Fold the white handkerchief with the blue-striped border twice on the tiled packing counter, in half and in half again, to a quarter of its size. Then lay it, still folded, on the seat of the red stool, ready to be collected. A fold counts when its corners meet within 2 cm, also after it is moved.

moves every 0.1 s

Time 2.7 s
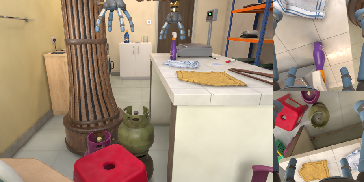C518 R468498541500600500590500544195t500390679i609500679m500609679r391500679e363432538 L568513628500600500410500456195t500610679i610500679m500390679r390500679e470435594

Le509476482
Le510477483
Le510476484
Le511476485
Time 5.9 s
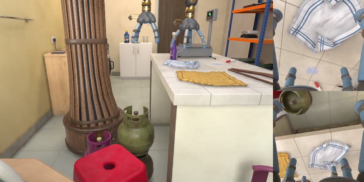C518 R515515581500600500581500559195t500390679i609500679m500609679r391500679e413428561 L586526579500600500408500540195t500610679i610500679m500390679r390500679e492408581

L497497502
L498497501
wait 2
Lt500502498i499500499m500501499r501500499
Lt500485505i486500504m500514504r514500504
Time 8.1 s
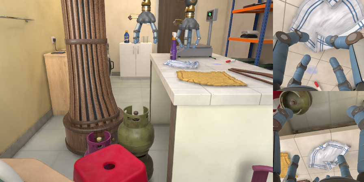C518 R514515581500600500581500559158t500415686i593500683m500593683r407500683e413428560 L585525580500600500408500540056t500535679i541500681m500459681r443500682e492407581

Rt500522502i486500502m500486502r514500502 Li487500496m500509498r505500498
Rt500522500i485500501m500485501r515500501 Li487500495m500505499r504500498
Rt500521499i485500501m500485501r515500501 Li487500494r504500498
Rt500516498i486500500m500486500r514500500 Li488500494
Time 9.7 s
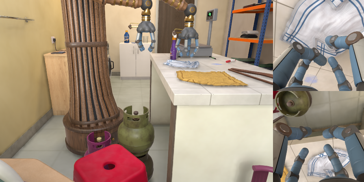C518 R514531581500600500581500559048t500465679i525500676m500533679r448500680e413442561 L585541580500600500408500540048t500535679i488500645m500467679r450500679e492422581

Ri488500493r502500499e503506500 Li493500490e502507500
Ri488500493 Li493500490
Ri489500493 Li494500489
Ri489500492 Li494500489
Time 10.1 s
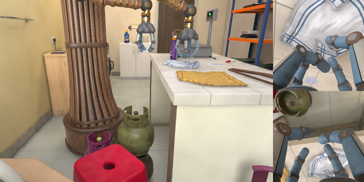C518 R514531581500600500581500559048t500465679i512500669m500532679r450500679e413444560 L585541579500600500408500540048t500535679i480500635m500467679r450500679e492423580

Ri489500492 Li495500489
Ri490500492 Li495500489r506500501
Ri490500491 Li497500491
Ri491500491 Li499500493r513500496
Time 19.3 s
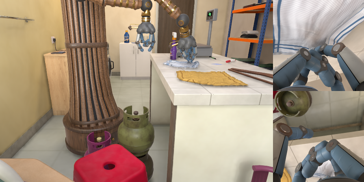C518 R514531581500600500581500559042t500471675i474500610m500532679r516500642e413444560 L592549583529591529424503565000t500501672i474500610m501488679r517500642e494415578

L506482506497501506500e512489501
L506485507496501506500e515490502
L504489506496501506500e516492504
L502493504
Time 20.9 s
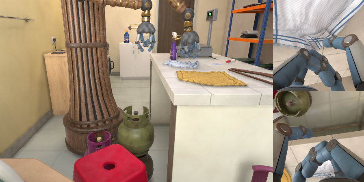C518 R514531581500600500581500559042t500471675i474500610m500532679r516500642e413444561 L594543586521595523425500566036t500528678i474500610m500473680r517500642e500408578

Lt500506500m500494500
Lt500502498m500496499
Lt500499498
Lt500498498
L499499498501496499500
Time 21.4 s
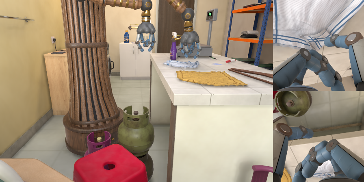C518 R514531581500600500581500559042t500471675i474500610m500532679r516500642e413444561 L594544586521595523425500566043t500531676i474500610m500468679r517500642e500408578

L500500495501492497500
L500504494501491496500
L501507494502490497500
L501512494502491497500
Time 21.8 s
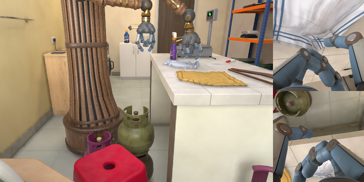C518 R514531581500600500581500559042t500471675i474500610m500532679r516500642e413444561 L595545583521594528417502555042t500530675i474500610m500468679r517500642e498416580

L501516496501492497500
L500515498
L498511500
L498509501e509508509
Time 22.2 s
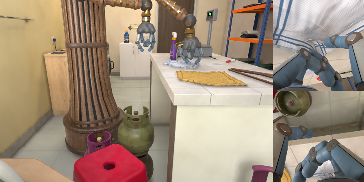C518 R514532581500600500581500559042t500471675i474500610m500532679r516500642e413444561 L596552581521593531413503549042t500530675i474500610m500468679r517500642e500424584

L498507501e511505508
L499503501e508504506
Le505504505
hold
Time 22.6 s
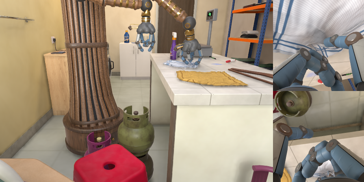C518 R514532581500600500581500559042t500471675i474500610m500532679r516500642e413444561 L596555581522593531413504549042t500530675i474500610m500468679r517500642e502424586

hold
L498499501t500493503m500506501
Lt500495504m500506500
Lt500495504
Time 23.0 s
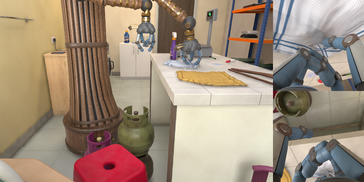C518 R514531581500600500581500559042t500471675i474500610m500532679r516500642e413444561 L596555581522593531413504549034t500525678i474500610m500472680r517500642e502425586

Lt500495503m500506500
Lt500495503m500506500
Lt500492501m500506500
Lt500486496m500506500
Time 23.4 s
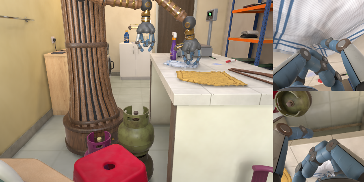C518 R514531581500600500581500559042t500471675i474500610m500532679r516500642e413444561 L596554581521593531413503550022t500519682i474500610m500478680r517500642e502424586

Lt500480490m500507499
Lt500480490m500508498
Lt500487492m500509497
Lt500496496m500510496
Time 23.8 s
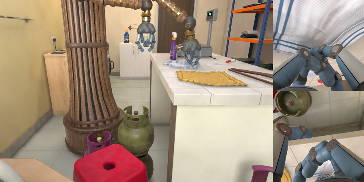C518 R514532581500600500581500559042t500471675i474500610m500532679r516500642e413444561 L596555581521593531413504549000t500498672i474500610m500485679r517500642e502425586

Lt500500499m500510496
Lt500499498m500511495
Lm500511494
L499498501t500498498m500512494
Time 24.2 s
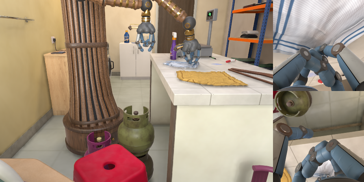C518 R514531581500600500581500559042t500471675i474500610m500532679r516500642e413444561 L596555581522593531413504550000t500501672i474500610m500488678r517500642e502425586

L501495503
L503492506m500511494
L505490508
L507490510499501500500
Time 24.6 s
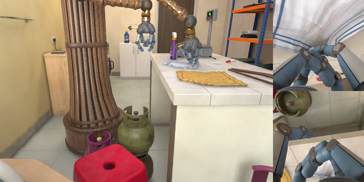C518 R514531581500600500581500559042t500471675i474500610m500532679r516500642e413444561 L598552584522593530413504550000t500501672i474500610m500488679r517500642e502423585

L508490511498502502500
L508492511498504503500e517490504
L507493510498504503500
L505495509497504503500
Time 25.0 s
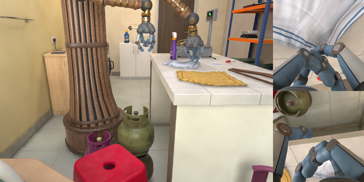C518 R514532581500600500581500559042t500471675i474500610m500532679r516500642e413444561 L602550588519595526416502554000t500501672i474500610m500488679r517500642e507417585

L504496508497504504500
L503497506498504503500e511501507
L501498504e506504505
L499498501499501500500e503505503
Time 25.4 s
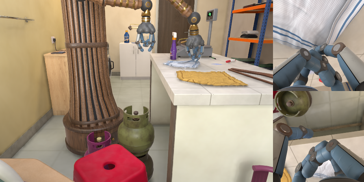C518 R514532581500600500581500559042t500471675i474500610m500532679r516500642e413444561 L603550590517596523418500558000t500501672i474500610m500488679r517500642e511415586

hold
hold
hold
hold
L502497505497501503500
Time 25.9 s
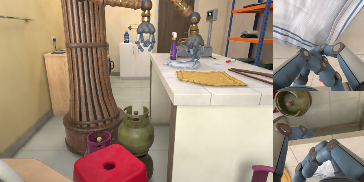C518 R514531581500600500581500559042t500471675i474500610m500532679r516500642e413444561 L603549590516596522419500559000t500501672i474500610m500488679r517500642e511415586

L505496510494502505500e519496510
L507495512493503506500e520497512
L507496513492503506500e520500514
L508496514491503506500e521502516
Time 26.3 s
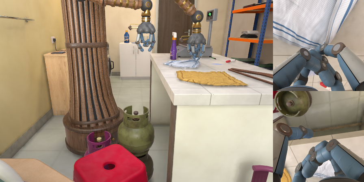C518 R514531581500600500581500559042t500471675i474500610m500532679r516500642e413444560 L607548595508599510421500562000t500501672i474500610m500488679r517500642e518412590

L507497513492503506500e521505518
L507498512492503506500e521508520
L507499513492503506500e524507523
L507500514493503506500e522508524
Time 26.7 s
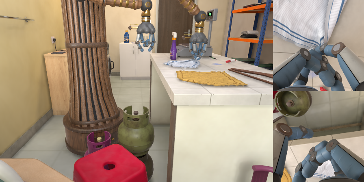C518 R514531581500600500581500559042t500471675i474500610m500532679r516500642e412444560 L610548600499600498424500565000t500501672i474500610m500488679r517500642e527412597

L507501512493503505500e521511525
L506503512493503505500e520514527
L507503512493503505500e521514530
L507505513493502505500
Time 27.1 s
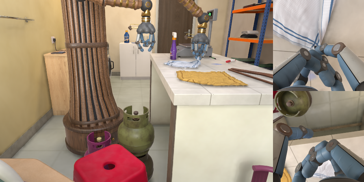C518 R514532581500600500581500559042t500471675i474500610m500532679r516500642e412444560 L613550604491599489428501569000t500501672i474500610m500488679r517500642e535416607

L507506513493502505500
L505504510495502504500
hold
hold
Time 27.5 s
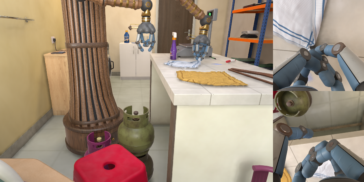C518 R514531581500600500581500559042t500471675i474500610m500532679r516500642e412444560 L616552607485597483429501570000t500501672i474500610m500488679r517500642e541420617

hold
hold
hold
L501500504498501501500
